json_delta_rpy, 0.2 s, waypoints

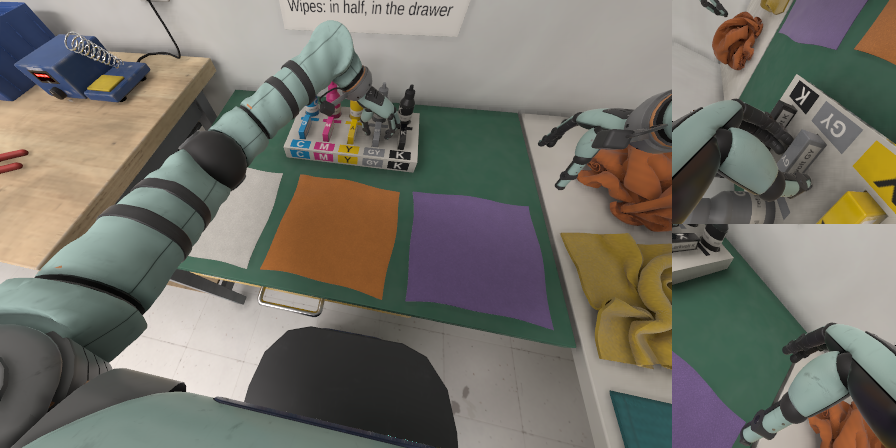R 520 -292 941, 0 0 -100, 100 0 0, 81, tips 13 -8 104, 18 86 105, 3 86 106. L 658 3 853, 16 -4 -99, 8 100 -2, 35, tips 12 -15 104, 18 -63 105, 4 -63 105. Base. Head 10 48. Camera 197 12 1242, 45 12 -89, 17 -98 -4

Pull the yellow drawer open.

{"right": {"position": {"x": -0.1, "y": 0.8, "z": 0.3}, "rotation": {"roll": -0.1, "pitch": 0.0, "yaw": 0.0}, "thumb": {"thumb_x": 0.1, "thumb_y": -0.1, "thumb_z": 0.3}, "index": {"index_x": -0.1, "index_y": 0.1, "index_z": 0.4}, "middle": {"middle_x": 0.1, "middle_y": 0.2, "middle_z": 0.0}}, "left": {"position": {"x": -1.2, "y": 0.5, "z": 16.4}, "grip": 0.45, "thumb": {"thumb_x": 0.2, "thumb_y": 0.9, "thumb_z": 0.0}, "index": {"index_x": 0.0, "index_y": -0.1, "index_z": 0.0}, "middle": {"middle_x": -0.9, "middle_y": -0.7, "middle_z": -0.1}}}
